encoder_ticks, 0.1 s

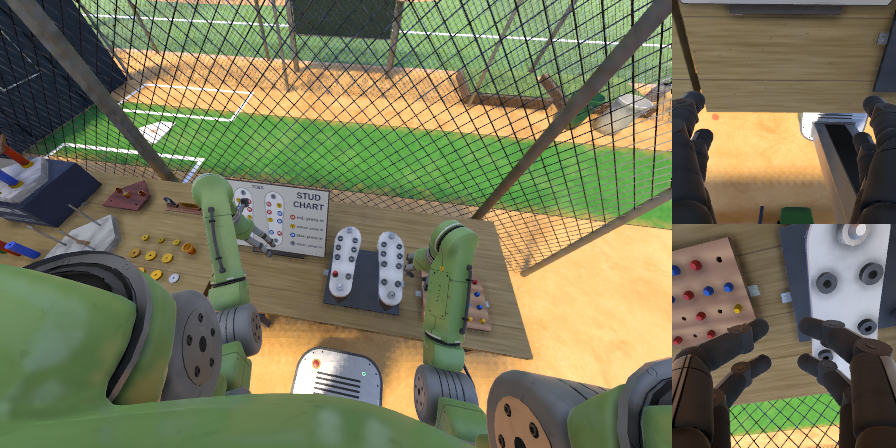R joints 0 -23 44 99 121 146 40, 425 -201 240, 13 -1 -99, 16 99 1, 24, tips 18 -20 146, 18 20 147, -18 20 147, -18 -20 146. L joints 26 -31 77 70 68 -158 133, 397 351 286, 0 0 -100, 0 -100 0, 126, tips 18 74 147, 18 -74 147, -18 -74 147, -18 74 147. Torso joints 822. Base. Camera 103 13 917, 56 10 -82, 18 -98 0
2051,1783,2551,3171,3423,3710,2504,24,18,-20,146,18,20,147,-18,20,147,-18,-20,146,2343,1699,2928,2842,2827,253,3556,126,18,74,147,18,-74,147,-18,-74,147,-18,74,147,822,0,0,2048

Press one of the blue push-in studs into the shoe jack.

2149,1809,2495,3163,3491,3631,2470,24,18,-19,146,18,20,146,-18,19,146,-18,-19,146,2342,1699,2928,2842,2827,253,3556,126,18,74,147,18,-74,147,-18,-74,147,-18,74,147,822,0,0,2048
